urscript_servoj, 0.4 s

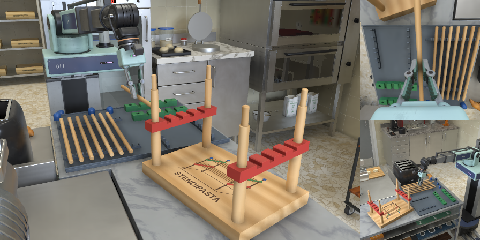R joints -8 96 96 96 1 -80 6, 752 104 155, 26 5 -96, 4 -100 -4, 11. Torso joints 701. Base. Camera 1680 -160 437, -86 37 -36, 40 92 0
servoj([-0.1425, 1.6678, 0.096, 0.096, 0.0127, -1.3976, 0.1126])
rq_move(227)
set_torso([0.701])
set_base([0.000, 0.000, 0.0000])

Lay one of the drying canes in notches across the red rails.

servoj([-0.1601, 1.6940, 0.147, 0.147, 0.0685, -1.4299, 0.0701])
rq_move(255)
set_base([0.000, 0.000, -0.0002])
